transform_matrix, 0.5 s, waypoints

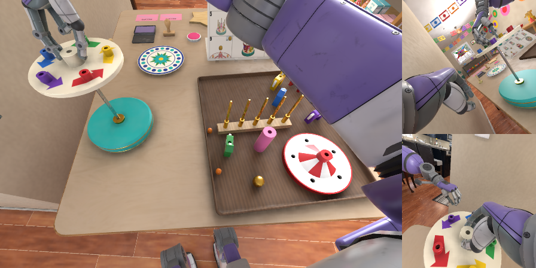R 559 135 1004, -31 13 -94, 39 92 0, 28, tips 15 25 124, 24 68 125, 6 68 125, -10 43 56. L 519 362 909, 43 -24 -87, -76 42 -50, 10, tips 15 -34 125, 21 -60 126, 4 -59 125, -12 -60 122. Base. Head -18 59. Camera 174 -21 1206, 48 -16 -86, -31 -95 0
right matrix: -0.867 0.390 -0.310 0.559 0.367 0.921 0.131 0.135 0.336 0.000 -0.942 1.004; gripper: 0.028; thumb: 0.015 0.025 0.124; index: 0.024 0.068 0.125; middle: 0.006 0.068 0.125; ring: -0.010 0.043 0.056
left matrix: -0.490 -0.756 0.434 0.519 -0.872 0.425 -0.244 0.362 0.000 -0.498 -0.867 0.909; gripper: 0.010; thumb: 0.015 -0.034 0.125; index: 0.021 -0.060 0.126; middle: 0.004 -0.059 0.125; ring: -0.012 -0.060 0.122
base: 0.000 0.000 0.000
head: -0.318 1.036

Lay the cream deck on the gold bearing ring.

right matrix: -0.868 0.389 -0.309 0.559 0.366 0.921 0.133 0.135 0.336 0.003 -0.942 0.861; gripper: 0.013; thumb: 0.018 0.049 0.117; index: 0.022 0.054 0.121; middle: 0.006 0.057 0.121
left thumb: 0.015 -0.034 0.124; middle: 0.004 -0.060 0.125; ring: -0.012 -0.061 0.122
